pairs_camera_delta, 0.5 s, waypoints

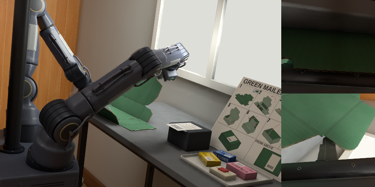R 86 -76 2007, -29 37 88, -25 -92 30, 0. L -167 60 2023, 48 67 57, -58 -25 78, 80. Base. Camera 524, 13 -97 -21

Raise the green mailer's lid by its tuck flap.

R: position x=-116 y=-18 z=-86 rotation rx=-1.6 ry=-13.4 rz=+5.6 grip=+1 | L: position x=-1 y=+10 z=+2 rotation rx=+0.1 ry=-0.3 rz=+1.7 grip=+1 | base forward=+1 left=+0 turn_left=+0.0
